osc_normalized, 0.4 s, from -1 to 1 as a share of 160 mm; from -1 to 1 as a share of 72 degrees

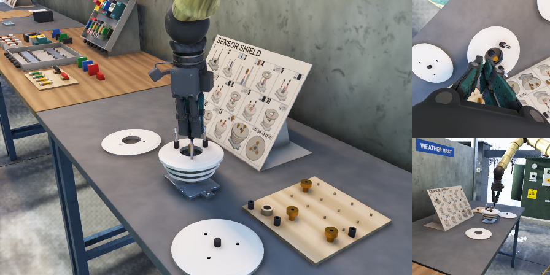R 588 -362 172, 5 1 -100, 98 21 5, 7. Camera -137 -812 555, 78 44 -43, 49 -87 0

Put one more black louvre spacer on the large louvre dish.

[-0.008, 0.002, -0.108, 0.000, 0.000, 0.000, 1.00]
